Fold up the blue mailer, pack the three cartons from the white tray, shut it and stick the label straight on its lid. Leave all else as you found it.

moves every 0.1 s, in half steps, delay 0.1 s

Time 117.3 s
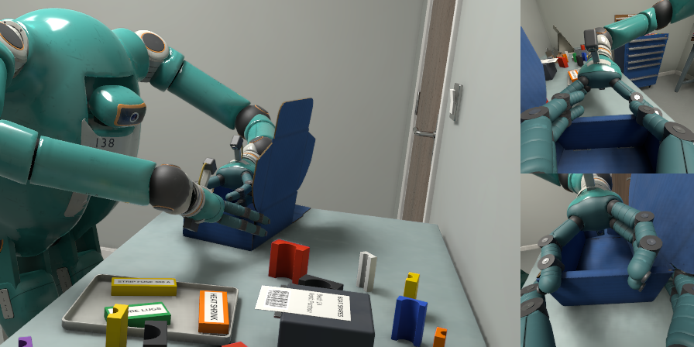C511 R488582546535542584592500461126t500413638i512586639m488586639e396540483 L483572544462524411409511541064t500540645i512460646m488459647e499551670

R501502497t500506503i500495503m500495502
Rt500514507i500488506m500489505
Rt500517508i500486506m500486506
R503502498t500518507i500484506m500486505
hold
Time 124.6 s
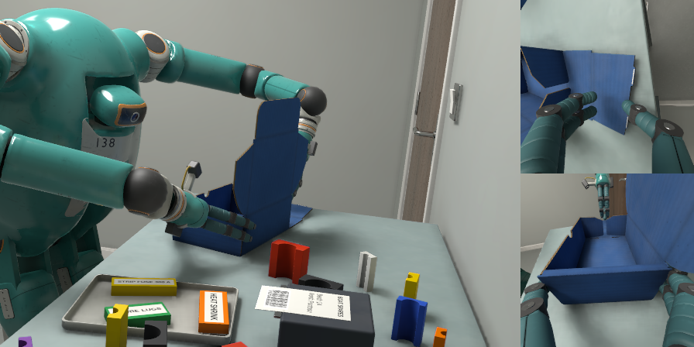C511 R483582537540542581590499456126t500417640i512579643m488577644e388538480 L520581616479588457539547579035t500530647i512478646m488478647e495526706

L484456465t500489498
L478462457t500487497
L475470452t500486497e515492476
Ri500491504m500485505 L480472463t500485497
L491478482t500489498
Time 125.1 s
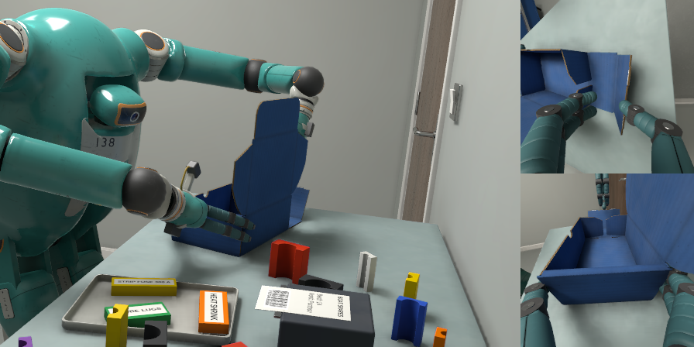C511 R483582537541542581590499456126t500417640i512579643m488577644e388538480 L516570607479588458539547579025t500519644i512478646m488478647e499522700

Ri500492504 L512494521t500499500
L526518553t500505501
L531538561t500507502
L529548553
L520552540t500503501
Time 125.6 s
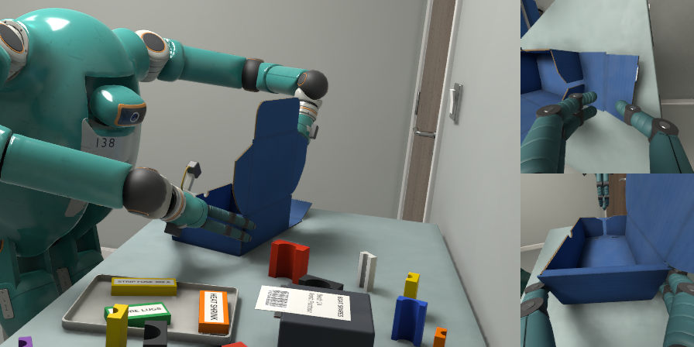C511 R483582537540542581590499456126t500417640i512579643m488577644e388538480 L521575618479587456539548578027t500522645i512478646m488478647e495523707

L515554529
L508550512
L501542497
L492526484
L489512476
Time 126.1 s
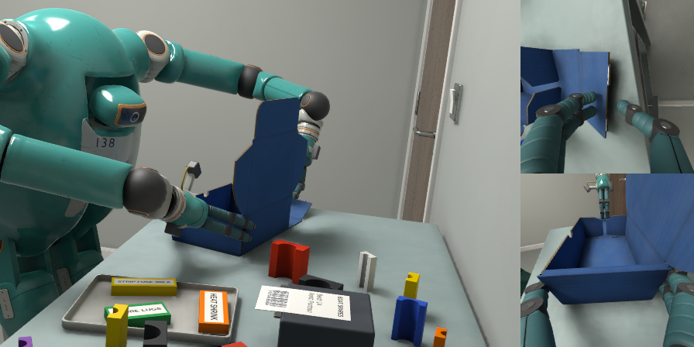C511 R483582537540542581590499456126t500417640i512579643m488577644e388538480 L523586620479587456539549578028t500523645i512478646m488478647e494527708

L487502473
L487498473t500498500i500503500m500503500e510498486
L489488476t500496499i500502500m500503499
L493474483504500499500t500491497i500506498m500507498
L494470484508500497500t500486495i500510497m500510497
